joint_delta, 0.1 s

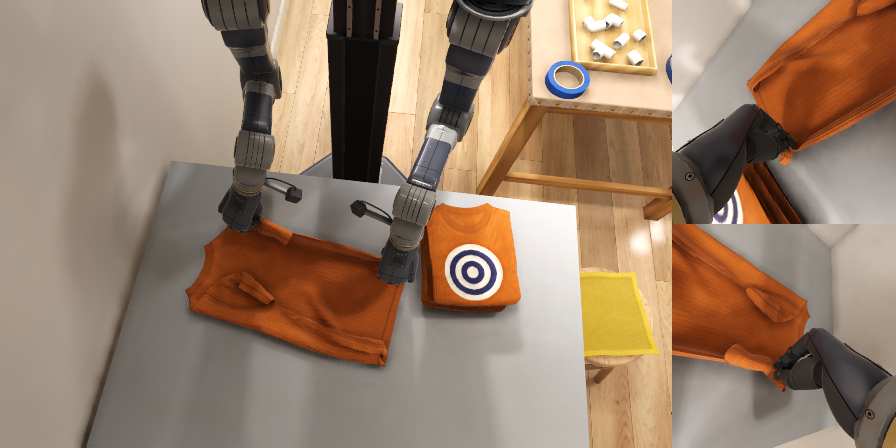R joints -11 -8 -1 121 -18 -98 33, 328 -195 868, -29 4 -96, 85 -45 -27, 0, tips 16 39 126, 22 52 126, 7 50 125, -12 47 122, -27 49 110. L joints -18 1 2 105 -2 -86 7, 385 117 830, -29 4 -96, -95 14 29, 0, tips 13 -50 123, 23 -51 126, 4 -50 126, -13 -47 122, -28 -49 109. Torso joints 639. Base. Camera 739 56 1890, -38 -6 -92, -13 99 -1

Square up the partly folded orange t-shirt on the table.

R520605520424526419448500t505548470i496471485m498488493r500501500l500501500 L506578505434503428491501t508462475i495527485m501513492r500500500l500499500 B500500500
